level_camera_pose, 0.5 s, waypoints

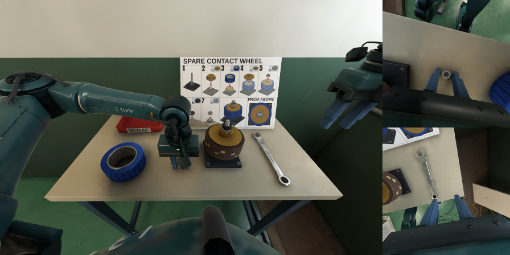R 355 192 246, 0 100 0, 100 0 0, 40. L -34 368 243, -1 100 -1, -100 -1 0, 29. Base. Head 8 40. Camera 380, 0 64 77, 100 0 0
R589548312500600500600500500040 L491592311499600499400499500029 B500500500 E500500

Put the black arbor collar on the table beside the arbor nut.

L491578311499600499400499500042
